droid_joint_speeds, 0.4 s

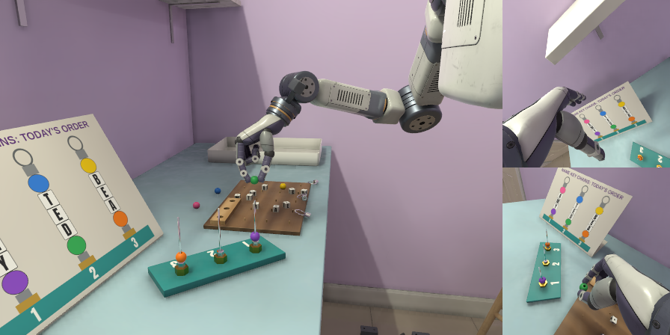R joints -1 45 -12 122 51 -63 23, 443 -213 131, -8 33 -94, 97 24 0, 4, tips 15 34 124, 16 62 125, 7 45 63, -10 42 56, -22 41 51. L joints 101 10 -71 77 62 -97 61, 625 -19 495, 0 0 -100, -100 0 0, 96, tips 15 12 123, 21 -106 124, 4 -106 125, -13 -107 122, -28 -104 102. Torso joints 790. Camera 281 565 364, 21 -94 -26, -98 -21 -2

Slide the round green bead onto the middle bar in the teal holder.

[0.60, -0.44, -0.54, -0.12, -0.19, -0.34, 0.01, 1.00, 0.000, 0.000, 0.000, 0.000, 0.000, 0.000, 0.000, 0.000, 0.000, 0.000, 0.000, 0.000, 0.000, 0.000, 0.000, 0.00, 0.00, 0.00, 0.00, 0.00, 0.00, 0.00, 0.00, 0.000, 0.000, 0.000, 0.000, 0.000, 0.000, 0.000, 0.000, 0.000, 0.000, 0.000, 0.000, 0.000, 0.000, 0.000, 0.000]
